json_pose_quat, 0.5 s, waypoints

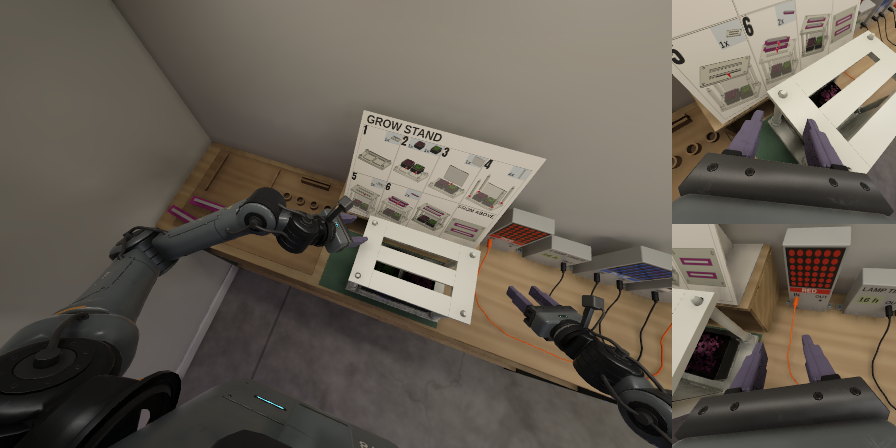R 437 -428 205, 66 24 -71, 34 -94 0, 50. L 436 43 252, 48 -50 -72, -72 -70 0, 57. Base. Head 20 69. Camera 213 19 854, 34 12 -93, 34 -94 0
{"right": {"position": [0.437, -0.428, 0.205], "rotation": [0.067, -0.910, -0.161, -0.377], "gripper": 0.050}, "left": {"position": [0.436, 0.043, 0.252], "rotation": [0.148, 0.854, -0.360, 0.345], "gripper": 0.057}, "base": [0.000, 0.000, 0.000], "head": [0.350, 1.199]}

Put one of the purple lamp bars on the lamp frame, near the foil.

{"left": {"position": [0.448, 0.174, 0.217], "rotation": [0.038, 0.930, -0.098, 0.352], "gripper": 0.030}}
